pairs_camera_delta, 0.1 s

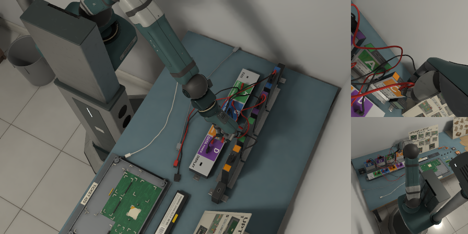R 157 71 1318, -3 61 79, 87 41 -29, 0, tips 15 38 124, 16 56 125, 7 44 63. Base. Camera 1431, -7 -44 -89

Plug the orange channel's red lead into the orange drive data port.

position x=+26 y=+23 z=-2 rotation rx=+0.4 ry=+3.4 rz=+0.5 thumb thumb_x=+2 thumb_y=+17 thumb_z=-7 index index_x=+3 index_y=-15 index_z=-6 middle middle_x=+0 middle_y=+0 middle_z=+0 | base forward=+0 left=+0 turn_left=+0.0
